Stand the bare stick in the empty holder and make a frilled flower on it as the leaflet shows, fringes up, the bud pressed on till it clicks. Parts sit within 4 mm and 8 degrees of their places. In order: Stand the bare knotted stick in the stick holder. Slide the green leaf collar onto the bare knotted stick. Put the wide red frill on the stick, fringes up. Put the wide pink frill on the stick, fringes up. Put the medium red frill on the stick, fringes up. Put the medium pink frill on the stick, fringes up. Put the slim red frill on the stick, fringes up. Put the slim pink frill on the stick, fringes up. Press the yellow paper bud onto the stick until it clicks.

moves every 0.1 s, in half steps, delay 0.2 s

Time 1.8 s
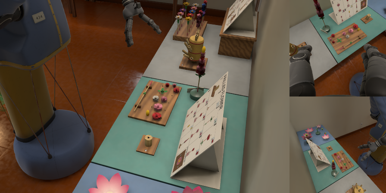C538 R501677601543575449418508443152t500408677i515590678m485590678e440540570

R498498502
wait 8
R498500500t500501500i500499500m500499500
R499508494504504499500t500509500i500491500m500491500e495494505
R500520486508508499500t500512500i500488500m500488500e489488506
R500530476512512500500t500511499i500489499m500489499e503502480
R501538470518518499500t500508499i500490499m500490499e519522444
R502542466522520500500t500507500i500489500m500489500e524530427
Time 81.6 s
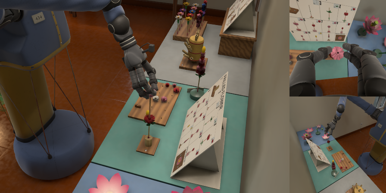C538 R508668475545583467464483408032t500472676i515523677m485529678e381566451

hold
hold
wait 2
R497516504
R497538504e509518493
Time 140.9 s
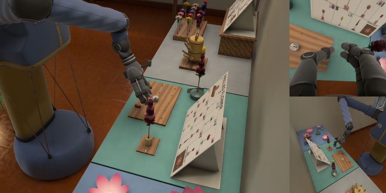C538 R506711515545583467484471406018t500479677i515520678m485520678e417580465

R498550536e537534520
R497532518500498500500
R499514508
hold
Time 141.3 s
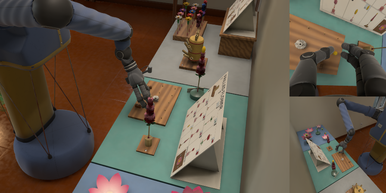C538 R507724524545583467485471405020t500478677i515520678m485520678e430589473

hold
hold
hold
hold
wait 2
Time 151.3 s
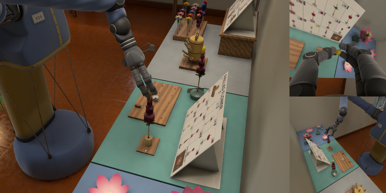C538 R507671477544578456488457411008t500484677i515512677m485517678e389564455

R495498503t500500499i500501500m500497499
hold
hold
Rt500501500
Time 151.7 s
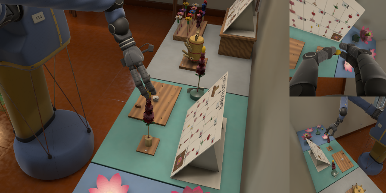C538 R506671477544578456488457411009t500484676i515513678m485517679e388564455

Rt500501500m500498499
Rt500501500m500499500
Rt500499500i500501500m500501500
Rt500497500i500502500m500502500
Rt500496500i500504500m500503500
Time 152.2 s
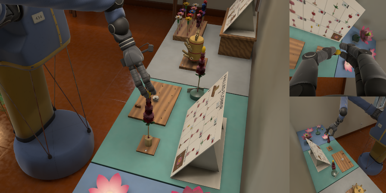C538 R506671477544578456488457411009t500484676i515514677m485517678e388564455

Rt500495500i500505500m500504500
Rt500494500i500508500m500506499
Rt500495500i500507500
Rm500503500
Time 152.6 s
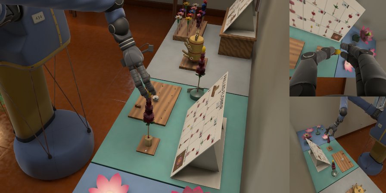C538 R506671477544578456488457411016t500480676i515517677m485520679e388564455

Rt500498500
hold
hold
hold
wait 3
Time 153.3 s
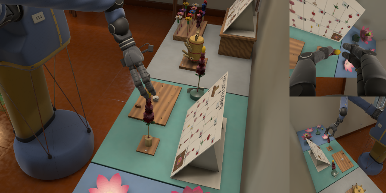C538 R506671477544578456488457411028t500474676i515524678m485525678e388564455

hold
R499494504
R499492504t500503501i500497501m500495500
Rt500511501i500489501m500488500
Rt500505500i500496500m500496499
R498496502t500504499i500497499m500496499
Rt500504500i500496500m500496500
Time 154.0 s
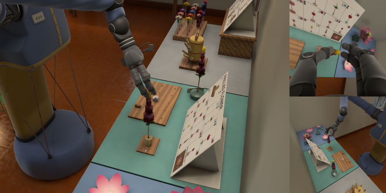C538 R506670477544578456488457411016t500480677i515519679m485518679e388564455

Rt500504499i500497500m500497500
R499496504
Rt500504499i500497499m500496499
hold
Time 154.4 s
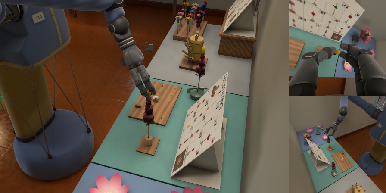C538 R506670477544578456488457411011t500483677i515516678m485516679e388564455

hold
hold
Rm500496498
R499500504
hold
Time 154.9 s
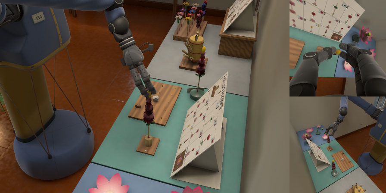C538 R506670477544578456488457411008t500484677i515513677m485517679e388564455

hold
R498498502
hold
hold
hold
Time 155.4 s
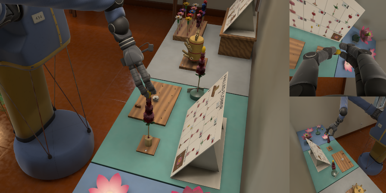C538 R506670477544578456488457411008t500485677i515513677m485517678e388564455

hold
R502498502t500501499m500496499
Ri500501500m500497499
R504498501
Rt500501500
R504498501
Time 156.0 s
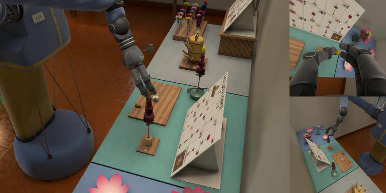C538 R506670477544578456488457411008t500484676i515513677m485517678e388564455

hold
hold
hold
hold
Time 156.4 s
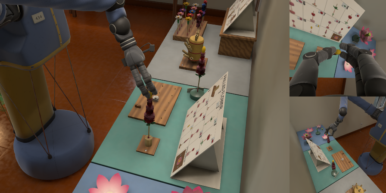C538 R507670477544578456488457411009t500484677i515514677m485517678e389564455

hold
Rt500501500m500498500
Rt500501500m500499500
Rt500499500i500501500m500501500
Rt500497500i500503500m500502500
Rt500496500i500504500m500503500
Rt500495500i500505500m500504500
Rt500492500i500508501m500506500
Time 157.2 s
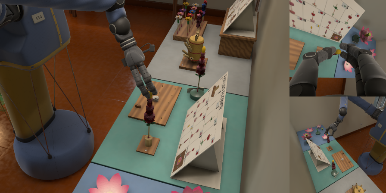C538 R507670477544578456488457411011t500483677i515515677m485519679e389564455

hold
hold
hold
hold
